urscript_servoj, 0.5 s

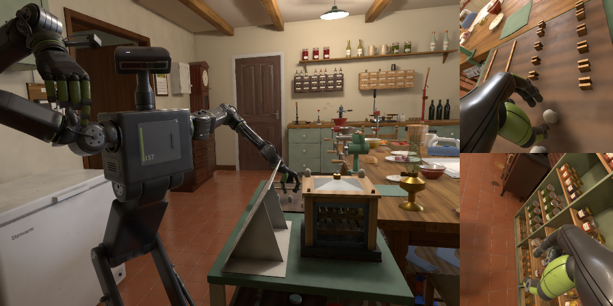R joints 10 117 25 109 112 -78 29, 373 -356 488, 0 0 -100, 100 0 0, 22, tips 15 21 124, 15 72 125, 6 43 74, -10 40 66, -21 39 60. L joints 73 119 -113 111 33 -40 90, 198 639 68, 0 1 -100, -49 -87 0, 36, tips 15 -21 124, 24 -72 125, 6 -72 125, -10 -41 65, -21 -39 60. Torso joints 435. Base. Camera 1015 -582 514, -70 70 -17, 71 70 -4
servoj([0.1777, 2.0461, 0.4413, 1.9091, 1.9509, -1.3694, 0.5117]) # right
rq_move(198) # right
set_thumb([0.015, 0.021, 0.124]) # right
set_index([0.015, 0.072, 0.125]) # right
set_middle([0.006, 0.043, 0.074]) # right
set_ring([-0.010, 0.040, 0.066]) # right
set_little([-0.021, 0.039, 0.060]) # right
servoj([1.2803, 2.0689, -1.9718, 1.9392, 0.5805, -0.6901, 1.5681]) # left
rq_move(160) # left
set_thumb([0.015, -0.021, 0.124]) # left
set_index([0.024, -0.072, 0.125]) # left
set_middle([0.006, -0.072, 0.125]) # left
set_ring([-0.010, -0.041, 0.065]) # left
set_little([-0.021, -0.039, 0.060]) # left
set_torso([0.435])
set_base([0.000, 0.000, 0.0000])

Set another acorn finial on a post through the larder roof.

set_middle([0.006, 0.043, 0.075]) # right
servoj([1.3424, 2.0005, -2.1116, 1.8699, 0.4668, -0.6529, 1.6857]) # left
rq_move(161) # left
set_base([0.000, 0.000, 0.0001])
